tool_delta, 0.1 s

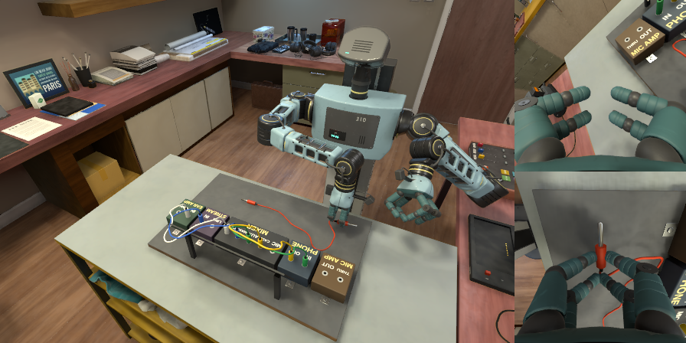R 237 707 650, -2 100 -5, -47 -5 -88, 8, tips 19 -11 130, 19 13 130, -19 4 130, -19 -6 130. L 375 594 522, -37 64 -67, -47 49 73, 22, tips 19 19 109, 19 -19 109, -19 -19 109, -19 19 109. Base. Camera 777, -3 61 79, 100 4 0

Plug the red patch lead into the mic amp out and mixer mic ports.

R502499528505500500492t500513494i500477489m500479487r500521487 L500500500500500500499t500500500i500500500m500500500r500500500 B500500500
